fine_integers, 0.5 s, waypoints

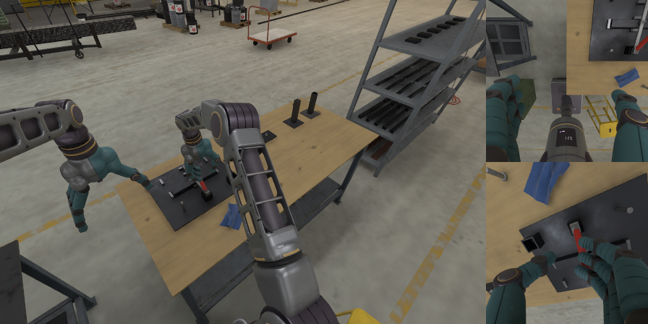R 823 -429 1100, 0 -13 -99, 38 92 -12, 50, tips 0 -41 232, 37 38 235, 0 38 235, -37 31 233. L 695 -4 1337, 0 0 -100, 0 -100 0, 202, tips 0 120 232, 37 -117 234, 0 -117 234, -37 -117 234. Camera 39 -54 1991, 55 -45 -70, -63 -77 0
82263,-42893,109950,5963,30515,-2024,4999,0,-4053,23180,3685,3753,23470,0,3776,23488,-3685,3127,23268,69496,-399,133681,-31399,11,13,20170,0,11958,23179,3685,-11691,23447,0,-11691,23447,-3685,-11690,23447

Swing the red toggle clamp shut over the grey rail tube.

78786,-43679,111348,6124,30544,-2004,3031,0,-2477,22725,3685,2866,23214,0,2881,23232,-3685,2702,23264,69800,-470,133560,-31407,10,16,20170,0,11958,23179,3685,-11691,23447,0,-11691,23447,-3685,-11690,23447
